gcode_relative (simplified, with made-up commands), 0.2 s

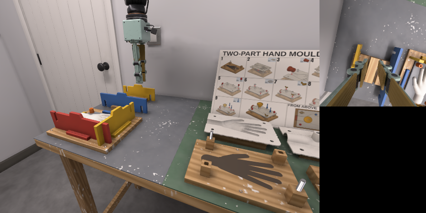R 878 31 147, -2 1 -100, -86 51 3, 30. Camera 164 131 308, 88 -24 -41, -27 -96 -2

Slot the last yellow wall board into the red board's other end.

G91 G1 X32.9 Y-19.5 Z-13.1 A-0.2 B-0.3 C-5.5 S30.3
